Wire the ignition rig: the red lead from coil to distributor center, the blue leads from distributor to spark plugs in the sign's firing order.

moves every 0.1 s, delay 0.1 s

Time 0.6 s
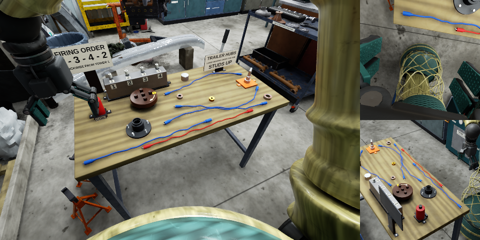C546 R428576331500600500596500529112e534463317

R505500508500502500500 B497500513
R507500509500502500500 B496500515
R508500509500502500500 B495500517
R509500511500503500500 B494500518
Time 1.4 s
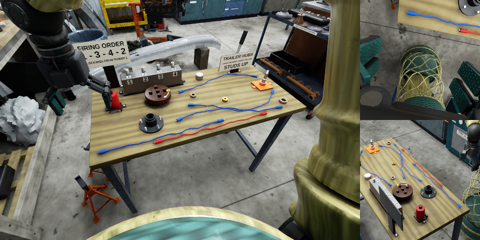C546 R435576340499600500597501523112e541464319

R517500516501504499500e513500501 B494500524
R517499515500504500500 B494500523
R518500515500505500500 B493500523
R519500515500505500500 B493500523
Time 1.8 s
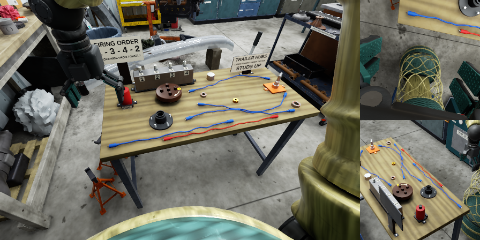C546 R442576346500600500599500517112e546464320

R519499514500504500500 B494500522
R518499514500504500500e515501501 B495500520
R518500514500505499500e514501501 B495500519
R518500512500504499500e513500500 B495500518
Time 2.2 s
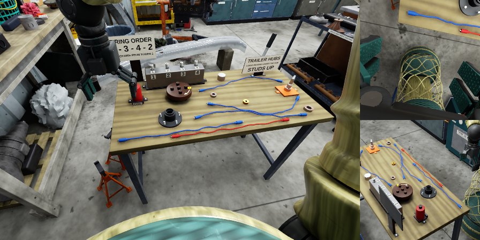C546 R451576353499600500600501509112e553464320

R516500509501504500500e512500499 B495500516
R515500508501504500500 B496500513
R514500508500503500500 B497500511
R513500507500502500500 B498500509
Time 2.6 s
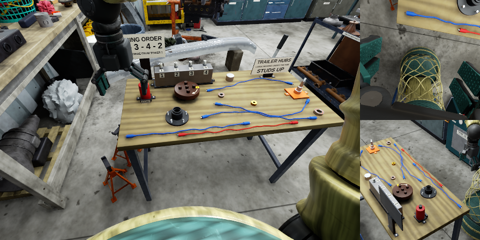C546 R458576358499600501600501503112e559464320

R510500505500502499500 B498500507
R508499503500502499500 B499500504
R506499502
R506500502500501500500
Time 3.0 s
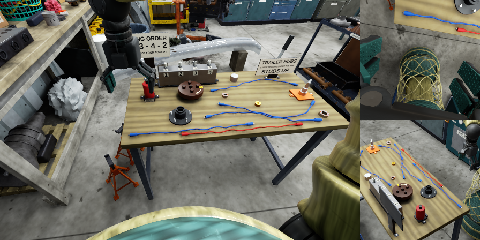C546 R463576360500600500600500500112e562464320

R505500502
R502500500500501500500
hold
hold
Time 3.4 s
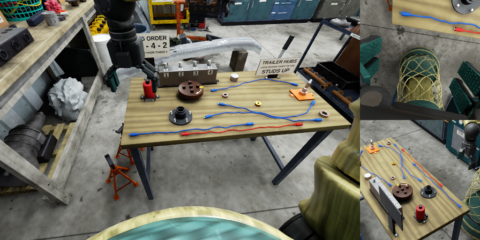C546 R465576361500600500600500498112e563464319

hold
R501501500500501500497
R504505501497504500500
R508510502494507500494
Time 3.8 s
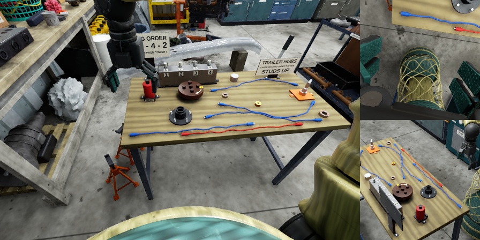C546 R465576361500600500600500497110e563464319

R512517504492511501500
R516521504490514502495
R517522504489516502500
R517522504489516503494e519517520
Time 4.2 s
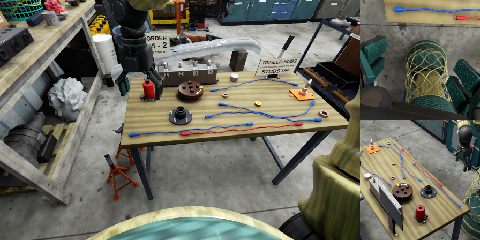C546 R470583362497599489598500482100e567468324

R517522504489515503500e523520520
R517522505489515504495e524520518
R516522505490516505500e526520517
R516522504490516505495
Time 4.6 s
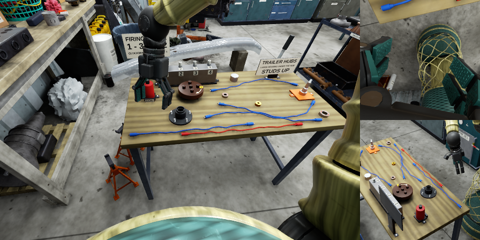C546 R477592364488596474591500459090e576475332

R517522504490516506500
R517522505491516507494
R516522505492515507500
R516522505492515507495
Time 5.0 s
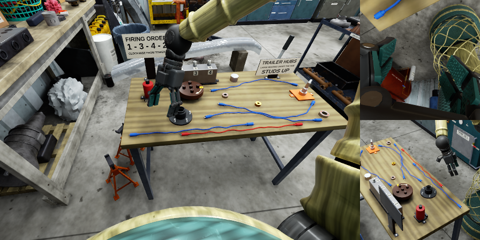C546 R485602366472589465578500438079e589485338

R516522505492516508500e539530508
R515520505493515508500e539530505
R510512503496509505500
hold
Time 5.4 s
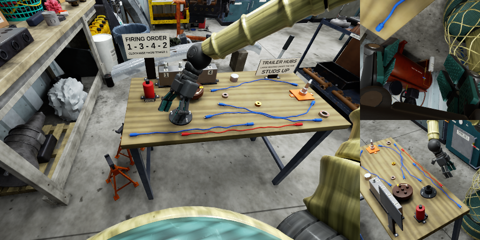C546 R491612368453580463562500422074e604497342

R498499499
hold
R501501500500500500497
R504505502499503502500
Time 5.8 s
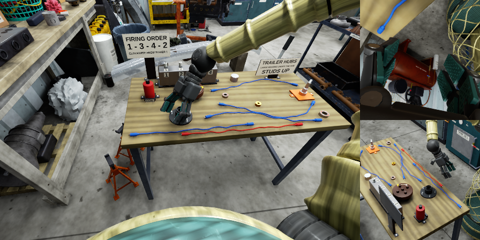C546 R492613369451579464560500420074e607499342

R506509503497507504493
R510514504496510506500
R513518505495512508496
R514520506495513509500
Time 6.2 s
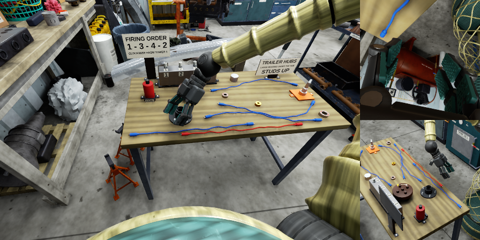C546 R495616370444575465553500415067e613504342

R514520506496514509495
R514520505497514509500
R514520505497514510495e541545491
R513519506497514510500e541548488
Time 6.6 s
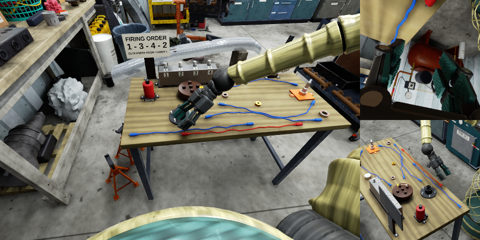C546 R501625373428564474534500406059e629520340

R513519506498513509500
R511516505499511508500
R508511504499509506500
R504506502
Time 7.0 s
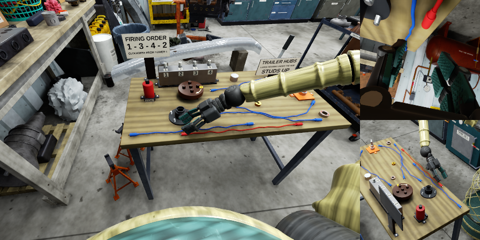C546 R507633375416553487516500401054e645539335

R501502500500501501497
hold
hold
hold
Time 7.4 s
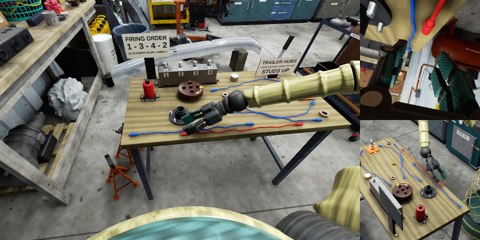C546 R508635376414550490512500401051e648544333

hold
hold
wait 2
R498499499
hold
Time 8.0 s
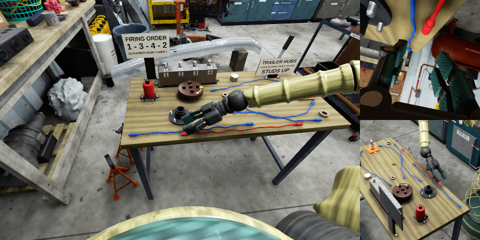C546 R508635376414550490512500401051e648543333

hold
hold
R500506500500500500488
R501512500500500500475
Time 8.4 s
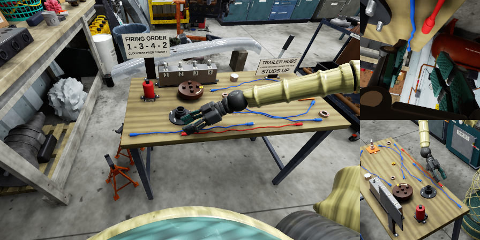C546 R508635376414550490512500401050e648543333

R501517500
R501518500
R501517499
R500514499
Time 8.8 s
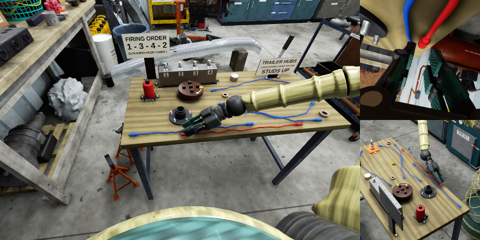C546 R508641376414550490512500401026e647547335

R500509499
R499505500
R499504500
R499504500500500500475
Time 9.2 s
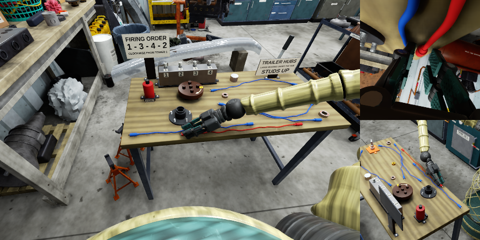C546 R508645376414550490512501401025e647550337

hold
R500504499499500499500
hold
hold
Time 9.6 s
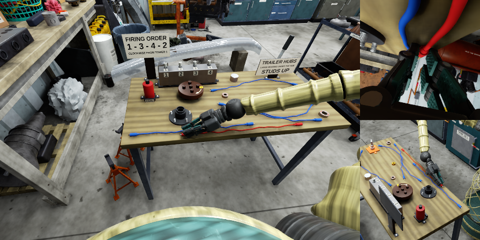C546 R508645376414550490512501401015e647550336

hold
R497494498501498498500
R494483497502496497500
R489469494505491496500e487468503
R485462491508487495500
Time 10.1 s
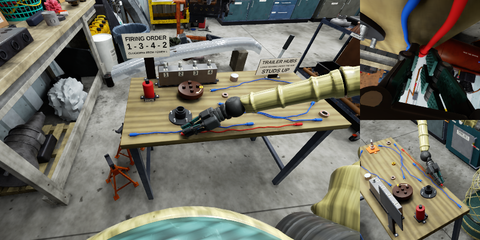C546 R507642375415551489514502401015e645546336

R482465491509486495500
R482471491509485495500
R482474490510484496500
R482475490511485496500
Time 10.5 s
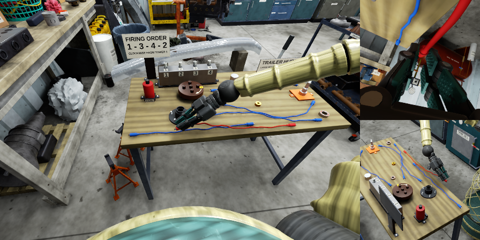C546 R501628371423560479535513407015e636529339

R483476491511485496500
R485476494512485497500e481475501
R490477498512486497500e485478498
R496478502512486497500e488479496
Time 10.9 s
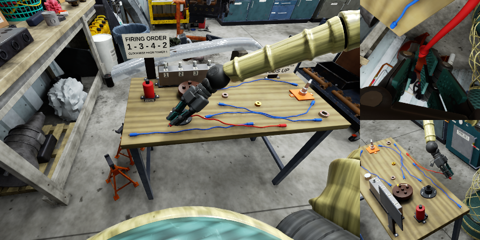C546 R494617368432568474556525421015e627516340

R501479507513486497500e491481493
R507480512513487496500e495482491
R514480518514488496500e500484488
R519481522515489496500e504487486
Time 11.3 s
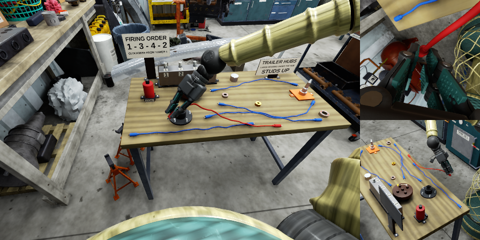C546 R494608371441576474572535440015e623508337

R525483527515489496500
R528484531515490496500
R529487533515490496500
R528490533515489496500e510501491
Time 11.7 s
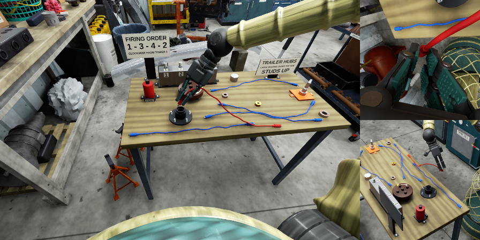C546 R504600382449584484582543461015e626504331

R526494531515488496500e510505495
R523498530514487496500
R520503529514487497500
R516507527513486496500
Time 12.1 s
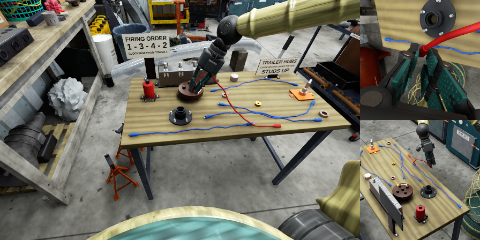C546 R516597396455589494589544487015e630506329

R514509525512486496500
R511511524512486496500
R509511523512485496500
R507509525512485497500e499510509
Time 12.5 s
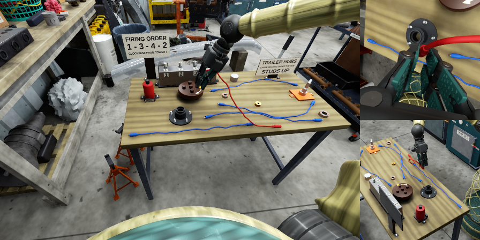C546 R522601407460592501591539514015e630509331

R505508527512486497500e498510510
R503506528513486497500e496508510
R501504529513486497500e493506510
R499501531513487497500e492505510
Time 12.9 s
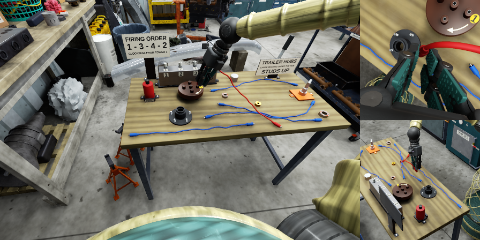C546 R525604417463593508588531537015e629513335

R497500532513487497500e491505511
R495499534514487497500e490504512
R494499534514487497500e490506512
R493502533514487498500
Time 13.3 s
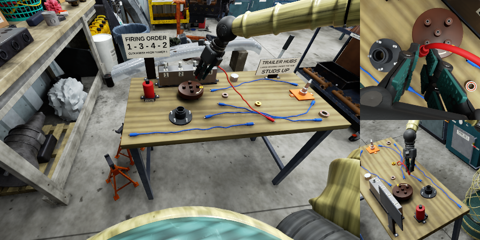C546 R524605433465591520577516561015e625515341

R493512529512488499500
R494521524510490500500
R495523514507494500500
R497519505504497500500
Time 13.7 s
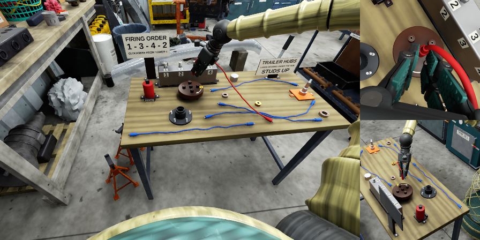C546 R522609446462588529565502576015e621520347

R498510499
hold
hold
hold
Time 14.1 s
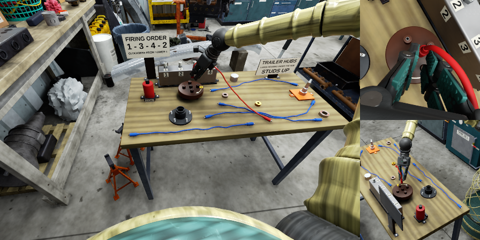C546 R521615448462587532563500578015e620522348

hold
hold
hold
R498506500
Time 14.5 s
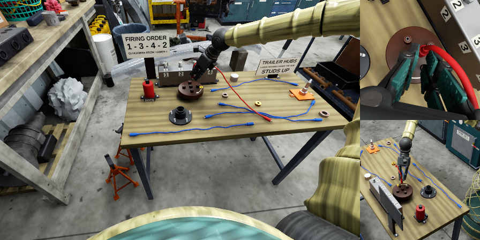C546 R521615447462587531563500578015e620522348

R497512500e498506505
R496516500
R496517500
R497516499
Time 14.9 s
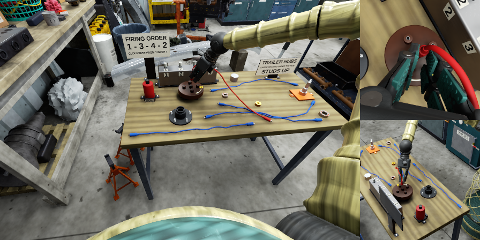C546 R520619448462587531563500578015e619524350

R498514499
R500512499
R500512500499500499500
R500516500498500498500
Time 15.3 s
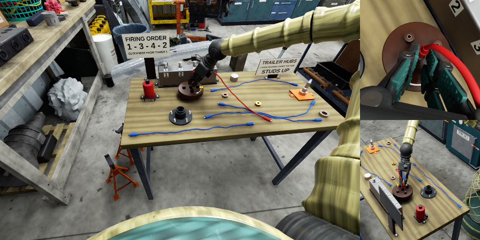C546 R519625448461587532563500578015e618525352

R500521500497500497500
R500525500496500496500e490506509
R500527500e489509511
R501526500
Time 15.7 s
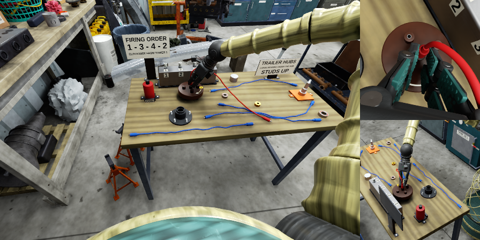C546 R519626449461586532563499578016e617526354

R500515500
R500506500499500499500
R501497499500500500500
R501495499500500501500
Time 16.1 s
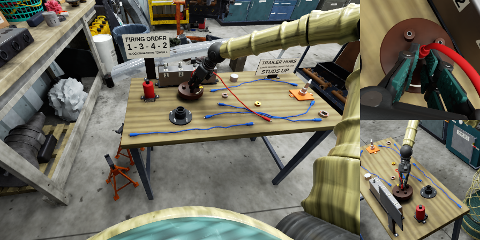C546 R519628448462587531563499578015e617526354

R500494499
hold
hold
R500494499501500500513
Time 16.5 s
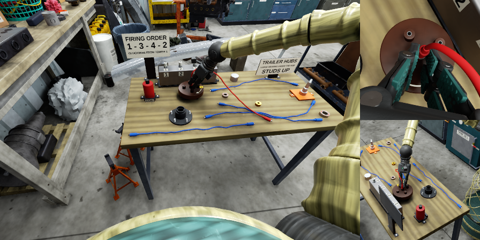C546 R519628447462587531563500578015e617526352

hold
hold
hold
R502498499
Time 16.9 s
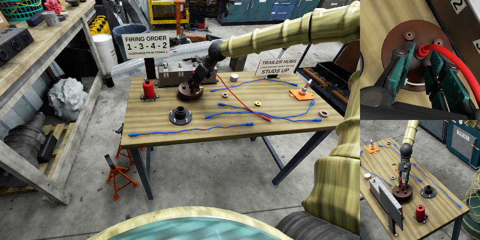C546 R519627448462587531563500578028e618525353

R506488495499500499500
R514478489497500496505
R524472483494500492500e513487484
R532476480491500489506
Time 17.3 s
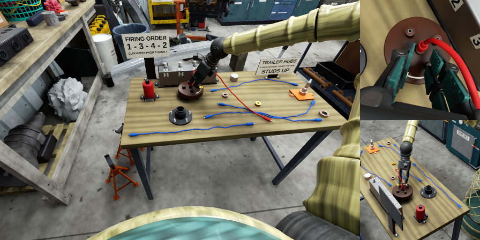C546 R521624446463588530563500578028e620523349

R538486478488500486500
R540494478487500485505
R540498479487500484500
R541500480487500483503e495490497
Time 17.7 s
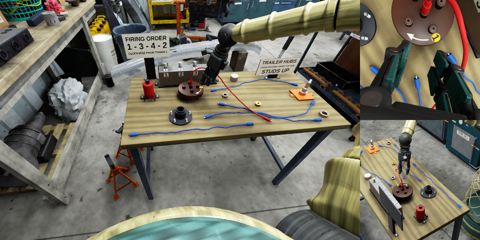C546 R538615436481597515563500578043e624517343

R541502480487500483500
R541503480487500484503
R540502480487500484500
R540503479487500483500e489492503
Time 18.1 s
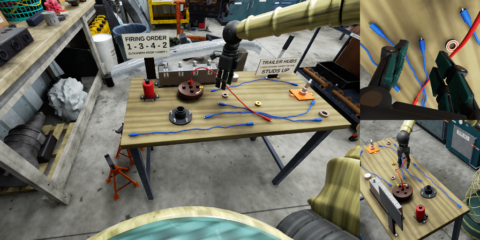C546 R556616428504600497563500578048e622513341

R540505479487500483500e489494504
R540506480487500484503e488495505
R540506480487500484500e488496506
R540506480487500483500e488497507
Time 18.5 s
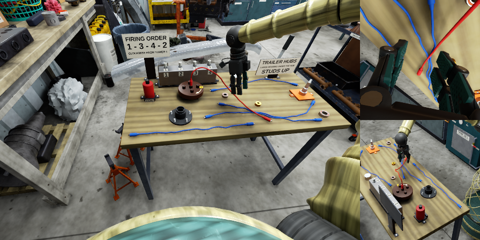C546 R574618419526594479563500578051e619510342

R540507480487500483500e487499509
R540508480487499484500e487501510
R540510480487499484500e487503511
R539513480487500484500e486506513
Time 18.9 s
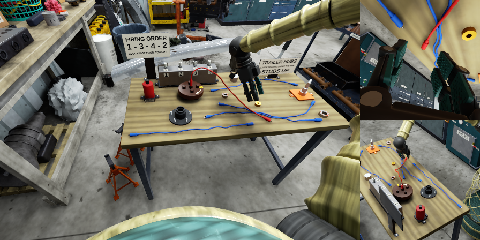C546 R589621411544582464563500578051e615510345

R538518480488500484500e486510515
R531522483490500487500e488513516
R518523489494500492500e491514514
R507517494497499496500e494511510
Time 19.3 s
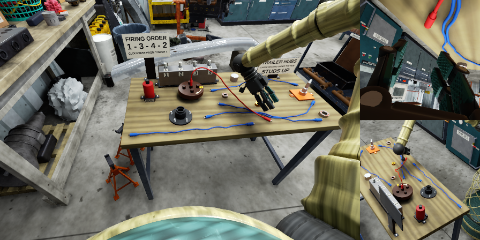C546 R607629402562561450563500578051e610513350

R502508497499499498500
hold
hold
hold
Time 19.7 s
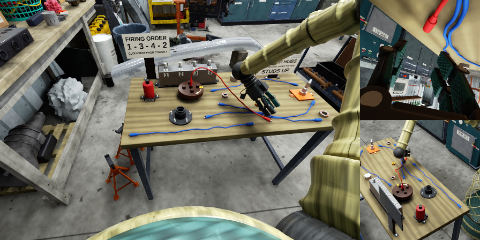C546 R609634401564557449562500578051e608516353

R500506499500501500488
R500513499500503500474
R501518499500503500500
R501520499500502500497e500514507
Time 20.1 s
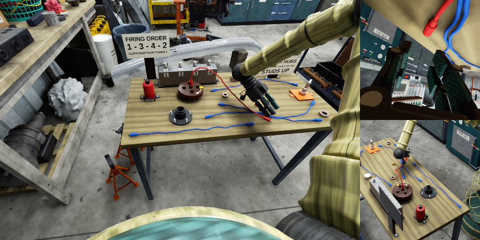C546 R609637401563557448564500577028e608518354

R501519498500502500500e501514507
R500515499e500510505
R499510500
R499505500
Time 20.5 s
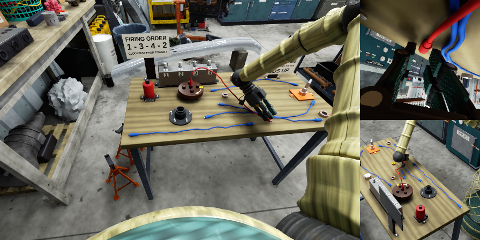C546 R610645400562557446566500575025e608523357

R499502499
R500502499500500500475
hold
R500502500
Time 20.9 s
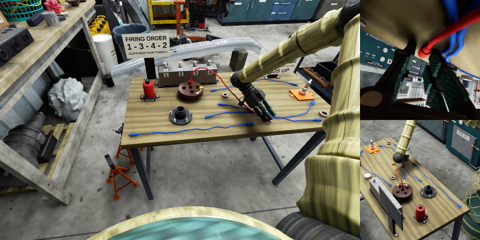C546 R610646401562557446566500575023e607524358

hold
hold
hold
R500492500502500501500
R498481500504501502500
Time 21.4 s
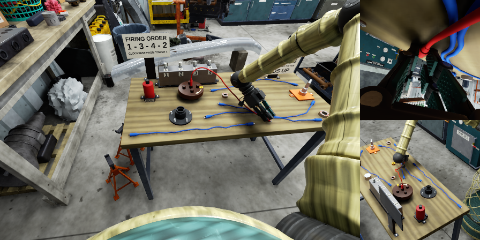C546 R610646401562557446566500575015e607524358

R489468498506503504500e514478481
R479461497508504505500e515475477
R469461497508504506500e511474478
R463465497508504506500e506476481
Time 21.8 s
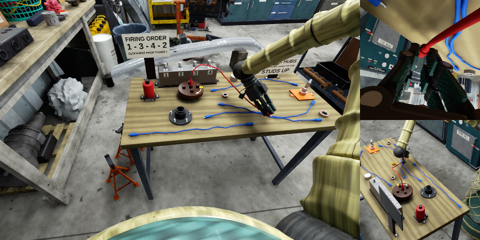C546 R605634400557565449568497573015e612515350

R458467497509504506500e503478483
R456468496509505507500e502479483
R455468495509505507500e500480484
R455470495509505506500e499481485
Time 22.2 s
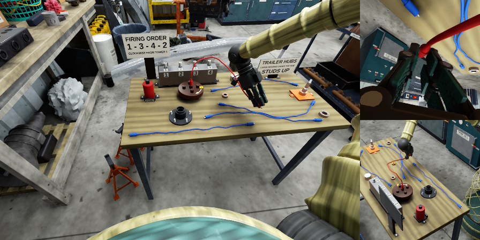C546 R588620399547576456573494568015e614505342

R455470496509504506500e497482487
R454470497510504506500e496482487
R453471497510504506500e494483489
R452473498510504507500e492484490
